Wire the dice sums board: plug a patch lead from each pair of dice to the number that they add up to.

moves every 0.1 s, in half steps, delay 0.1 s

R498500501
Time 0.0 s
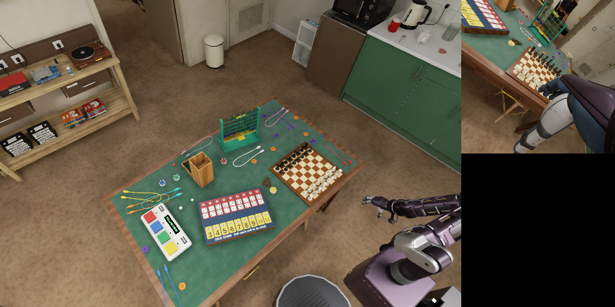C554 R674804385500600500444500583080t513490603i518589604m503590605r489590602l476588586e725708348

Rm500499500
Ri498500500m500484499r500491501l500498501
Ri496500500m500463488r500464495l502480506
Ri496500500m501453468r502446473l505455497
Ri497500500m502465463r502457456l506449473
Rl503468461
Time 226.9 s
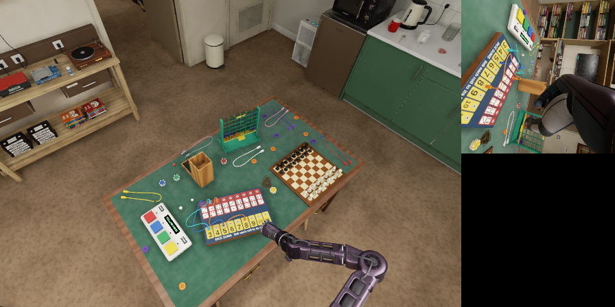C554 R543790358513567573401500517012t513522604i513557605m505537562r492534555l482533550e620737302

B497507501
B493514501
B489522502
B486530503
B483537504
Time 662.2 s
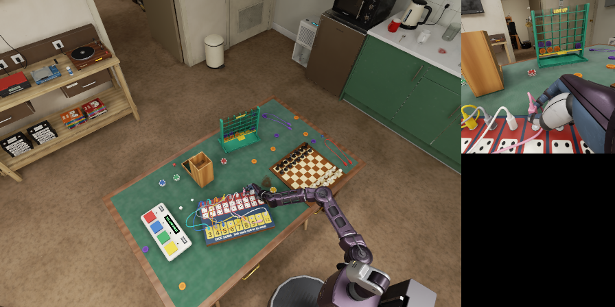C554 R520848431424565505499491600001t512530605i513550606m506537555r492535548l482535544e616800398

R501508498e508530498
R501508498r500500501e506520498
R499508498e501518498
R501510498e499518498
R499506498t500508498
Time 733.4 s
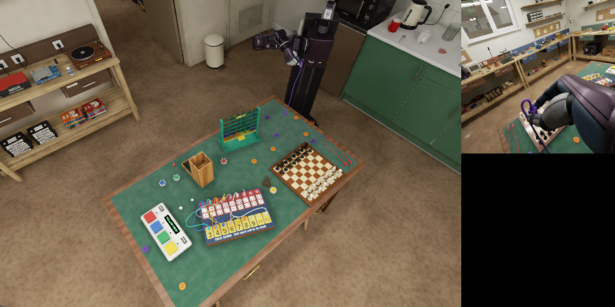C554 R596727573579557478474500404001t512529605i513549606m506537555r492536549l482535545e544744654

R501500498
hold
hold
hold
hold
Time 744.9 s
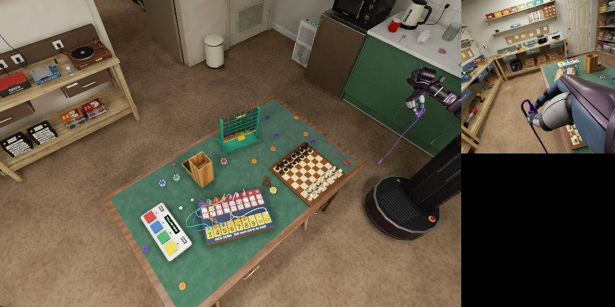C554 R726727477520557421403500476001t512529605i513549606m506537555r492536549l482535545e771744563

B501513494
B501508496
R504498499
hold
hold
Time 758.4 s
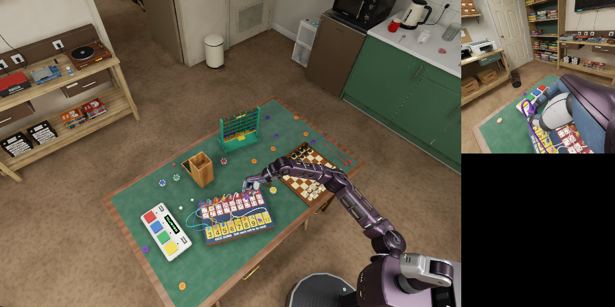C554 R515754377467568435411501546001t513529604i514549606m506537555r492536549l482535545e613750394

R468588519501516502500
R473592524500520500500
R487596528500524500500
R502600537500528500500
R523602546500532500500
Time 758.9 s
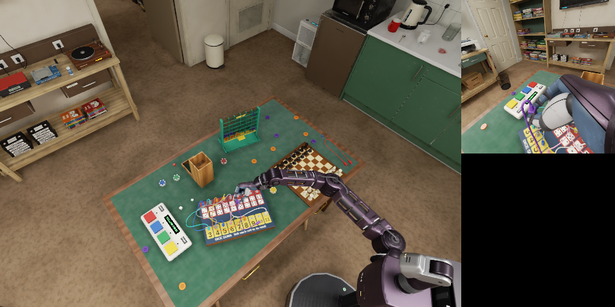C554 R507776382458568440418501558001t513528604i514549606m506537555r492536549l482535545e611758393

R534602551498534501500
R541600553498534501500e544532525
R543602553498536501500
R544602555500536500500
R541600553500538500500
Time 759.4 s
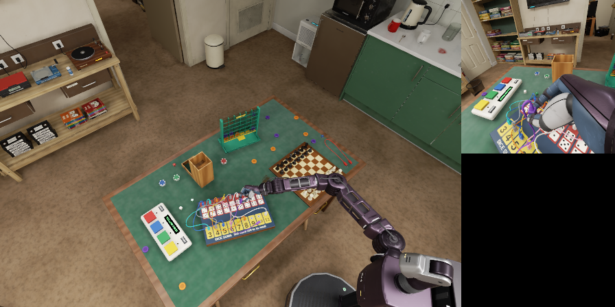C554 R515803396442567454439501579001t513528604i514549606m506537555r492536549l482535545e623770400

R537590552500540500500
R532578549498544501500
R526560545498544501500t501508498i501491497
R519550540500544500500t501510497i501490496r500500499l500500499
R517544539500544500500t501511497i501488496m499501499
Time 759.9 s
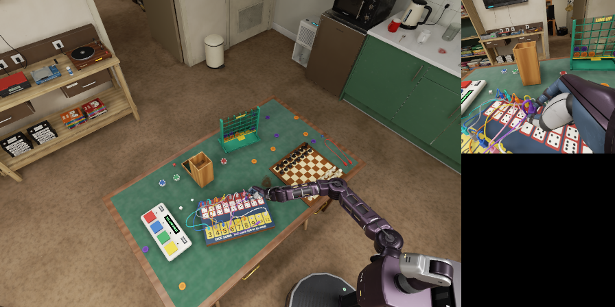C554 R522821408431567473465503594001t513528605i514549606m506537555r492536549l482535545e627780399

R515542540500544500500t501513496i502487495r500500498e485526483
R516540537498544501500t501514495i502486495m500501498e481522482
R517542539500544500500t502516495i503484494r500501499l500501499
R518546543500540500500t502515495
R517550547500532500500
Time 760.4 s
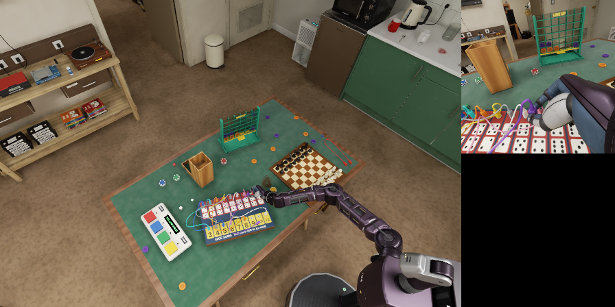C554 R525831419426567498501504600001t512529604i514548606m506538553r492536547l481535543e623786396

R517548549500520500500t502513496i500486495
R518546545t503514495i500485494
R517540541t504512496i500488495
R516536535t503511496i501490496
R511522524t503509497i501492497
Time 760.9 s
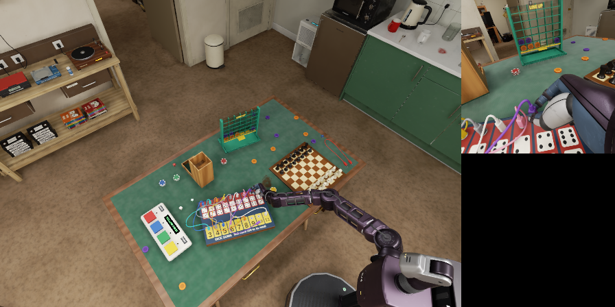C554 R529844431426567509516504599000t512530604i514546605m506538553r492536547l481536543e620793391

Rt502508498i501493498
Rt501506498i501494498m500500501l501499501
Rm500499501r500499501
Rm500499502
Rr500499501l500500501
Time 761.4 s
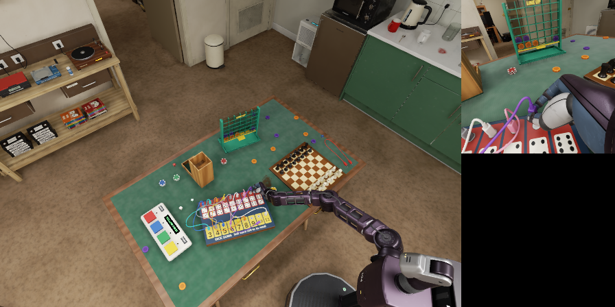C554 R530846434426567509516504599000t513530604i513547606m506538553r492536547l482535543e620793391

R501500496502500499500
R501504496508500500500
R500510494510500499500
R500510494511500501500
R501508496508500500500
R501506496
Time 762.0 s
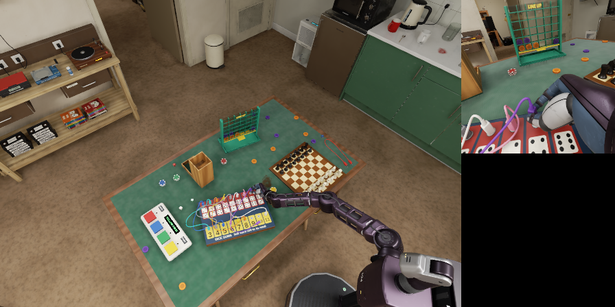C554 R530848433427567513516498599001t513529604i513548606m506537555r492535548l482535544e619795389

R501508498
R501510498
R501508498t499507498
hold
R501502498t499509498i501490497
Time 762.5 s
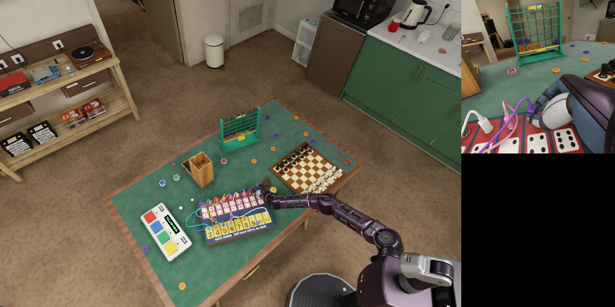C554 R530850433427566514516496599001t513529604i513549606m506537555r492535548l482535544e618796388

Rt500510497i502489496m500500499
Rt500512496i502487495r500501499l500500499
Rt501516494i503484493
R502506499498500501500t502525489i505476488
R502510499496500501500t503530486i506472484
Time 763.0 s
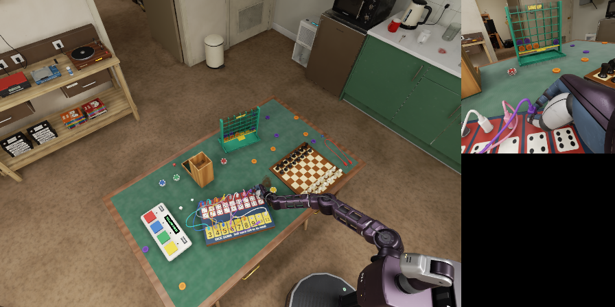C554 R530850433426566514516496599001t513528604i513548606m506537554r492536548l481535544e619797388

R501512498494500502500m500501499
R499516498i506472484
R499516496496500499500
R500520494498500499500
R500524492
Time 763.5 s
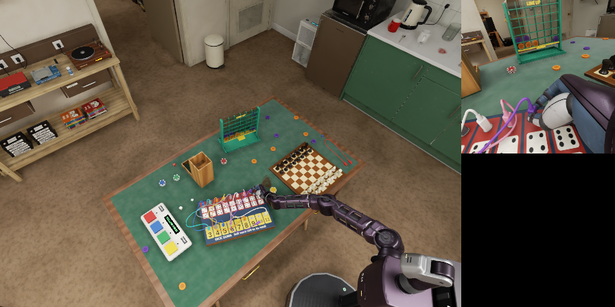C554 R530852433426566512516500599001t513530604i514548606m506538553r492536548l481535543e618797387

R498528492
hold
R496524493
hold
hold
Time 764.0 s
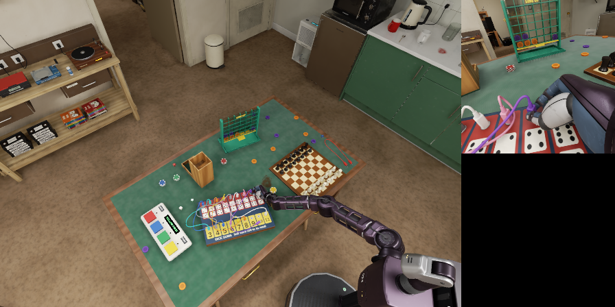C554 R530853433425565513516500599000t516530604i514548606m506538553r492536548l481535543e617798386

R499506496t500526487i505472485e497494503
R499500498t500519492i503480491
R498500499t500506498i501493498
Rt500499500i499501500
Rt500497500i499503500
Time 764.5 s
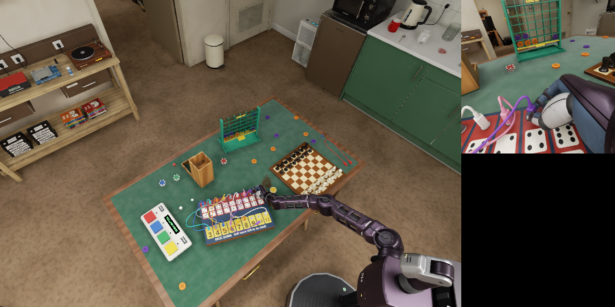C554 R530853433426566512516500599001t516530604i514549606m506538553r492536548l481535543e617797387

Rt500496500i499505500
Rt499492500i500508499m500498503r500500502l500500501
R501498498t498495500i499506499m500499503r500498505l501498505
Rt498497500i500503499m500499506r500499503
R506494498m499500505r500497503l500500502
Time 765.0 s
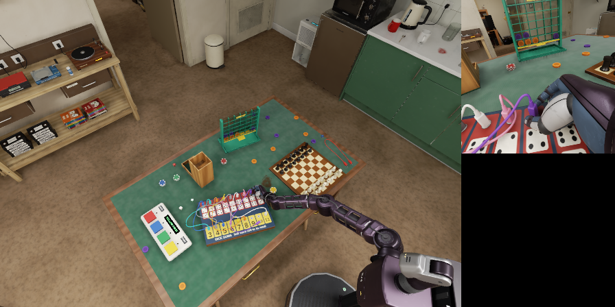C554 R530854433426566512516500599011t515522604i513557605m506537555r492535550l482534545e617797387

R519478495t499500500i500499500m499500505r500499503l500500501
R535456493t499500500m500500503r500499503l500500501
R544430492l501499502
R540414493m500500501r500500501
R529414492r500501501l500500501
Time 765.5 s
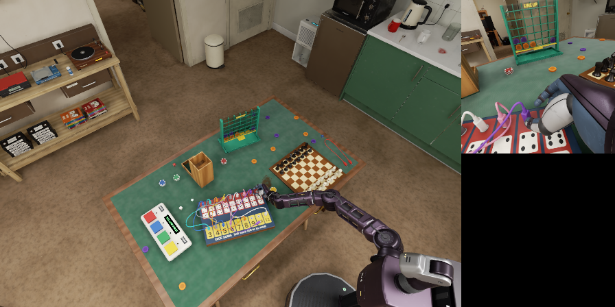C554 R535847432426566512516500599012t513522604i513557605m505536561r492533554l482533549e625794394

R519426493e533456530
R509454495e515472517
hold
hold
hold
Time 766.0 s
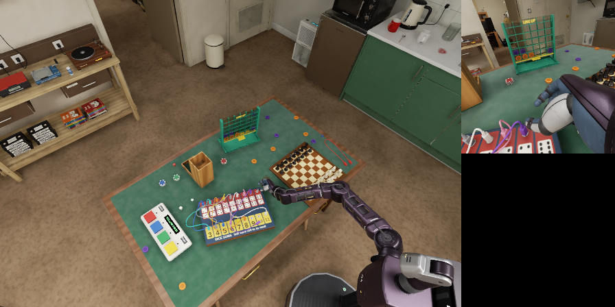C554 R539833432426566512516500599012t513522604i513557605m505536562r492534555l482533550e633786400

hold
R506496498504496493500
R511494501510490483500
R518494504514484475500
R520494505515480471500
R522494504516478469500
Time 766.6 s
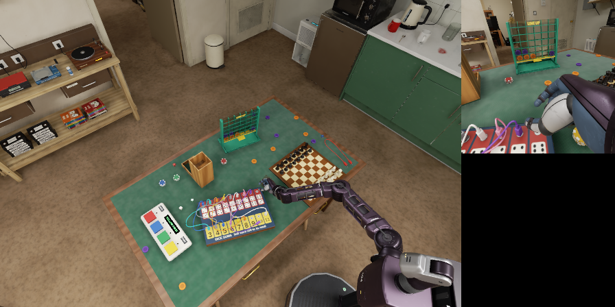C554 R541833432432572511510494599012t513522604i513557605m505536562r492534555l482533550e633785400

R521492503516478469500
R522492504518478468500
R522494504518480468500
R522494504518480468500
R521494503516480469500
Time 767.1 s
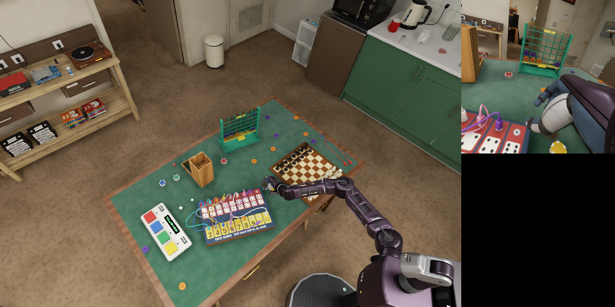C554 R547832434450586512489480597012t513522604i513557605m505536562r492534555l482533550e636780403

R521494503516478467500
R521494503516478467500
R521494503516480469500
R521496503516480469500
R521496503516480469500
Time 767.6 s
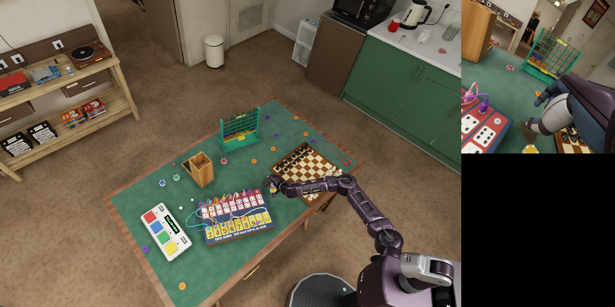C554 R553831435474595519464472589012t513522604i513557605m505536562r492534555l482533550e639776404

R521496503518478468500
R521496503518478468500e501484504
R521496503518478468500
R521496503516480467500
R521496501516480467500
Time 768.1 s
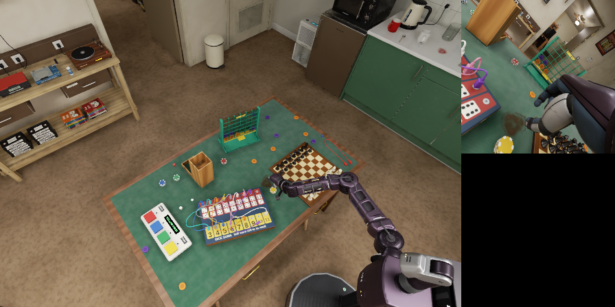C554 R559831437495595530442472576012t513522604i513557605m505536562r492534555l482533550e640773405

R521496501516480469500
R523498500516478469500
R523496502518478468500
R521496503518480468500
R521498503518480468500
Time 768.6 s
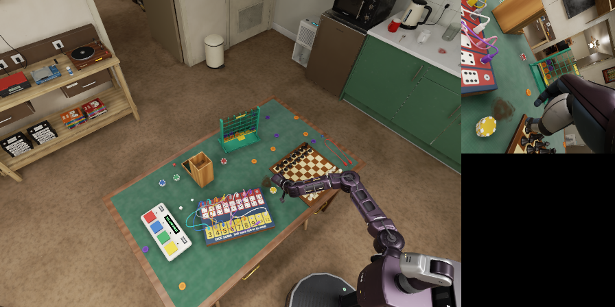C554 R564830438511590542425480563012t513522604i513557605m505536562r492534555l482533550e641771405

R521498503516478469500
R523498502516478467500
R523498502516480469500
R521500501516484473500
R515498500511486480500
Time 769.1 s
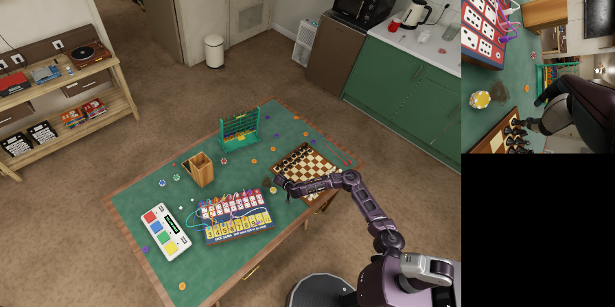C554 R570829440526576559411495545012t513522604i513557605m505536562r492534555l482533550e642770406

R508498500507492488500
hold
hold
hold
B501503498
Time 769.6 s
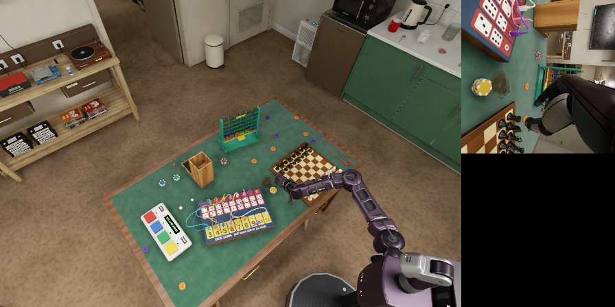C554 R571829440528572564409500541012t513522604i513557605m505536562r492534555l482533550e643770406

B504509495
B507516491
B510523488
B513529485
B516535481
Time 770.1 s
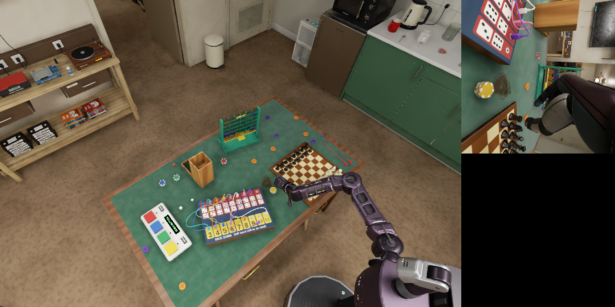C554 R571829437530572563410500543012t513522604i513557605m505536562r492534555l482533550e641770402

B519541477
B522546474
R499498496 B524551472
B526555470
B528559468
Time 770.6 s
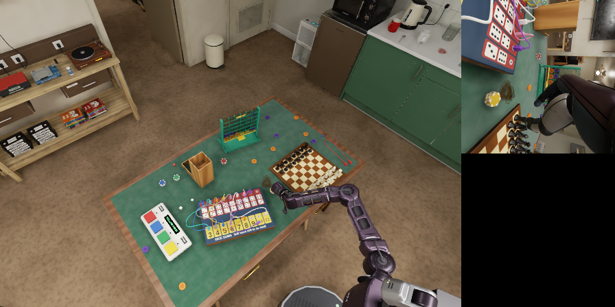C554 R566829426535572560414500551012t513522604i513557605m505536562r492534555l482533550e634770386

B529562466
B531565464
B532567463
B534569461
B533569461
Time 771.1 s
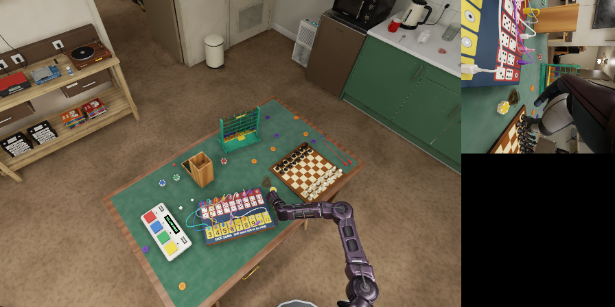C554 R559829412542572555421500561012t513522604i513557605m505536562r492534555l482533550e621770364

B533569462
B533569462
B533568462
B532566463
B530564465
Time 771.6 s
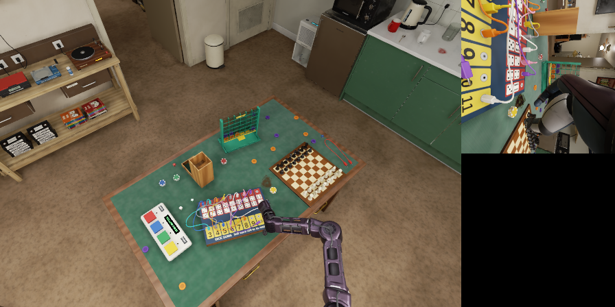C554 R548829397550572549430500572012t513522604i513557605m505536562r492534555l482533550e603770341

B529562466
B527558468
B525553471
B523549473
B520543476
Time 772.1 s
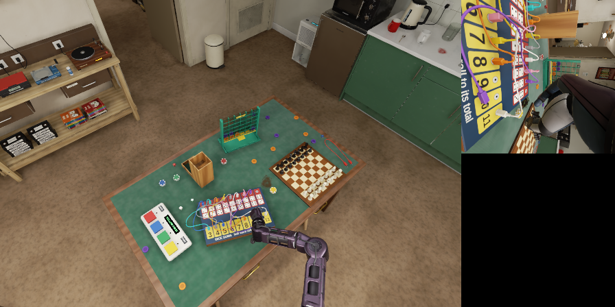C554 R538829386555572543439500579012t513522604i513557605m505536562r492534555l482533550e586770324

B518538479
B515532482
B512527485
B509520489
B506513493
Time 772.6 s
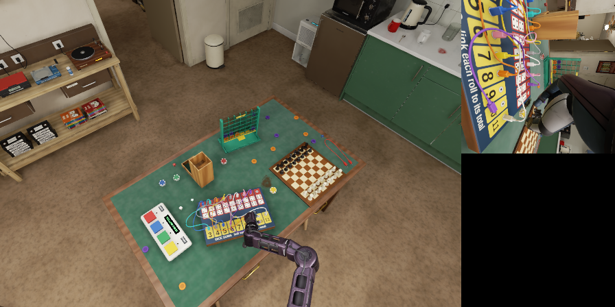C554 R532829381558572539444500583012t513522604i513557605m505536562r492534555l482533550e575770315

B502506497
hold
hold
hold
hold
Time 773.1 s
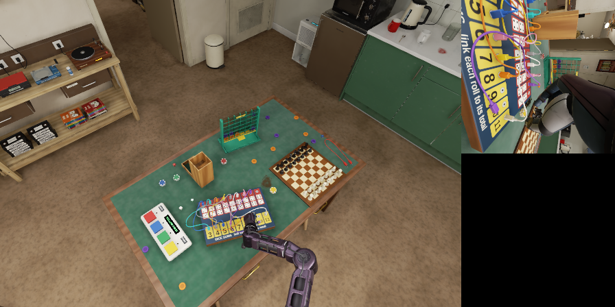C554 R531829380558572538445500584012t513522604i513557605m505536562r492534555l482533550e572770313

R506522507
R516546514500502500500
R522560519
R517554518500502500500
R511532510
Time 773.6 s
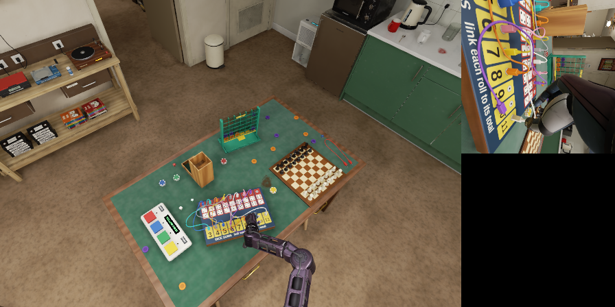C554 R534838383558572538446500584012t513522604i513557605m505536562r492534555l482533550e571773313

hold
R499500498
hold
hold
R502522499
R505544503
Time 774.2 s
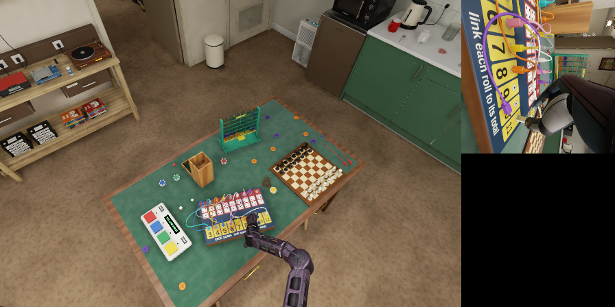C554 R535841384559572537446500584012t513522604i513557605m505536562r492534555l482533550e569775313

R505558503
R502554501
R499544498
R497532497500500500500
R499516496
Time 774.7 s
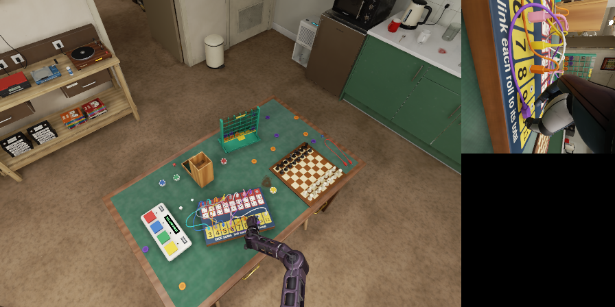C554 R536852385559572537446500584012t513522604i513557605m505536562r492534555l482533550e565781313

R499506498
hold
Rt500505500i500496500
hold
Ri500496500
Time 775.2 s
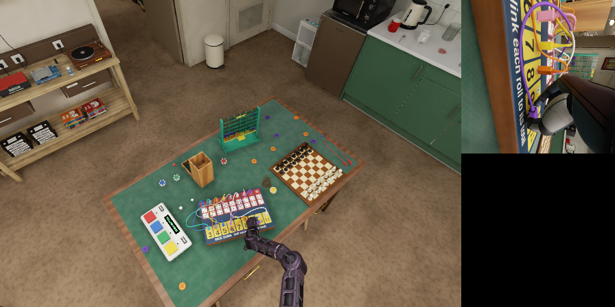C554 R536855385559572537446500584011t513523604i513556605m505536562r492534555l482533550e564782313

Rt500504500i500496500
Rt500504500i500496500
Rt500504500i501496500
Rt500501500i501495500
Rt500504498i500495498
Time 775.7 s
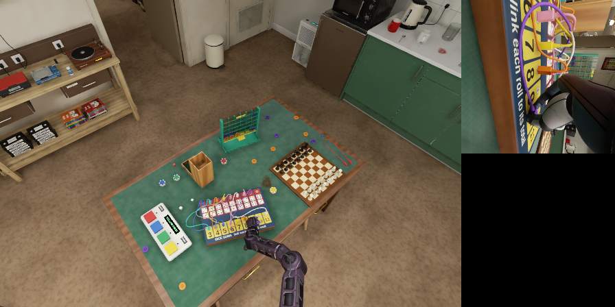C554 R535855385559572537446500584002t513528605i513551606m505536562r492534555l482533550e564782313

Rt501510496i501490496m500500498r500500498l500500498
Rt501515495i502487495m500500497l501500498
Rt501512496i502490496r500500497
Rt501507498i501495498m500500497l501501498
Rt501505499i501496499r500500498l500500498
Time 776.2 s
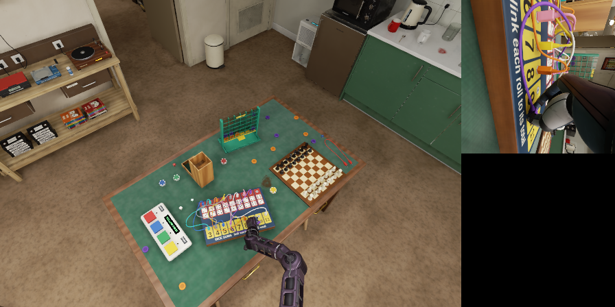C554 R536855385559572537446500584001t513530604i513549605m505537560r492534553l482533548e564782313

Rm500500497r500500498l500500498
Rr500500498l500500498
Rm500500498l500501499
hold
Rr499501499
hold
R500498500
hold
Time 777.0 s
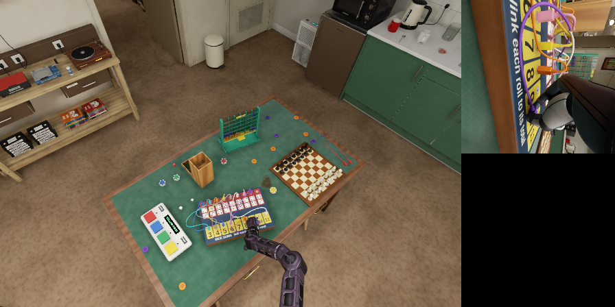C554 R535855385559572537446500584001t513529604i514550605m505537555r491535550l482534545e564782313

hold
hold
R499470498e507480504
R498440499
R494412502502504506500
R489400505503508510500
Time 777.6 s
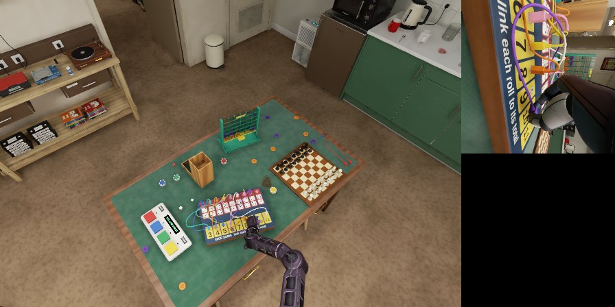C554 R535850385559572537446500584001t513529604i514550605m505537555r491535549l482534545e566779314

R481390513505514517500
R472384520507518525500t501507498i500493498m500501499l500500499
R469380525506522529500t501505498i500494498r500501499e501460504
R469378525506522529500e490458509
R469378525506524529500
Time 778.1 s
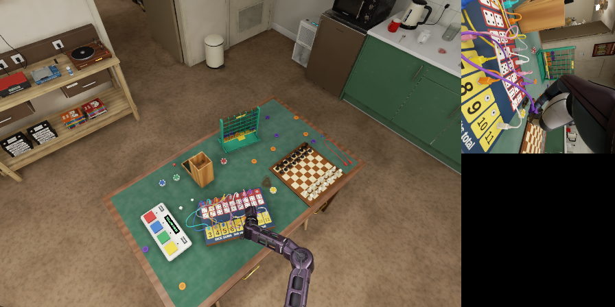C554 R530825389551579534457489590001t513529604i513550605m505537555r491535549l482534544e570770314

R467382523508524531500i501495498
R467392523509524533500
R469408523509524533500
R471432522509524533500
R470450520509524533500
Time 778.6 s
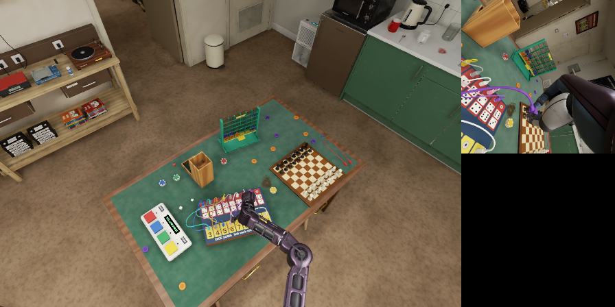C554 R523799395535589530480476595002t513529604i513550605m505538555r491536549l482534544e565762316

R470466520509524533500
R472472520509526533500
R472476520509526535500
R472476518509524535500
R472476518509524535500
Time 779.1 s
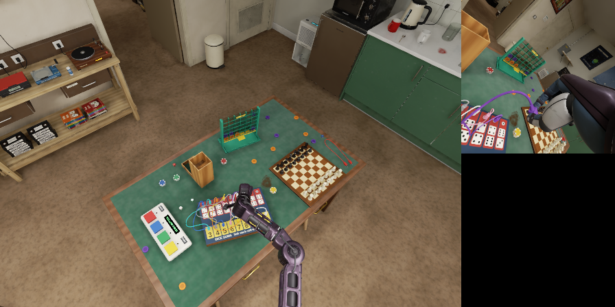C554 R515790401515594531508468594002t513529604i513550605m505538555r491536549l482534544e557761318

R474478517509526533500e466494503
R475486515509526533500e468494503
R480498511509524533500t501506498
R489518507509524535500
R497532503509524535500t501506499
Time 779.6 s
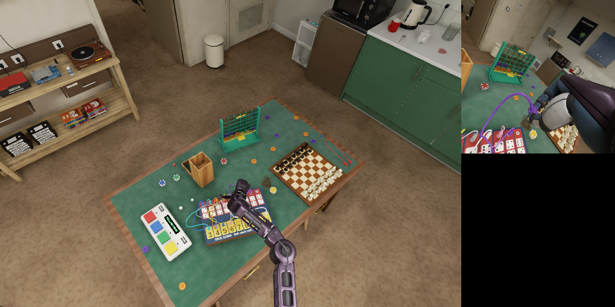C554 R509787405496593536536468588002t513529604i513550605m505538555r491536549l482534544e549760319

R501546498509526535500
R501550496509524533500
R501554496509524533500
R503554495509524535500
R503556495507526535500
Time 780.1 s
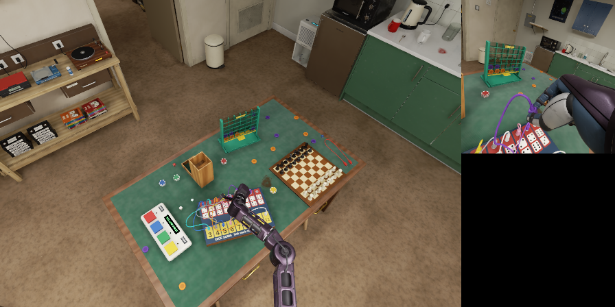C554 R508798406477586546563477574002t513529604i513550605m505538555r491536549l482534544e551769318

R503554495507526533500
R501554496507526533500
R503554495509526533500
R516560491508528529500
R537566490508532523500e506530492
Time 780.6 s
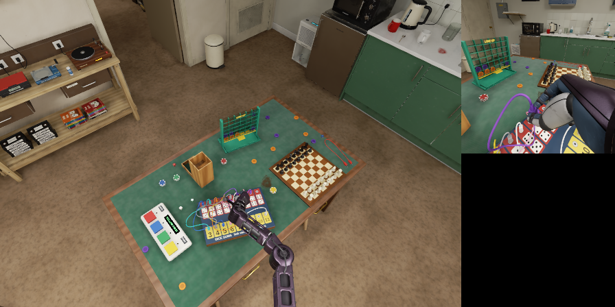C554 R508810406466575556580492559002t513529604i513550605m505538555r491536549l482534544e550776318

R563570487506536513500
R583572484503540505500
R588572481501538502500
R582568480500536500500
R564562477500528500500
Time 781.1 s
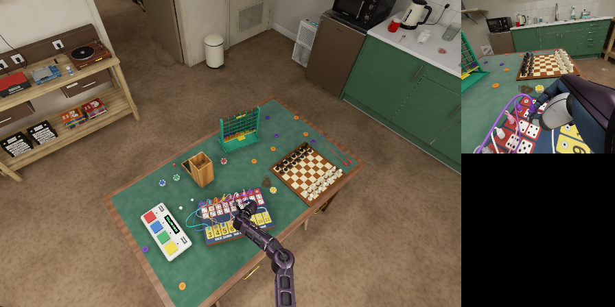C554 R523827404476569568594500533002t513529604i513550605m505538555r491536549l482534544e553783315

R547554473500522500500
R534548472500516500500
R528546472500514500500
R526546472499512498500
R524542475499512498500
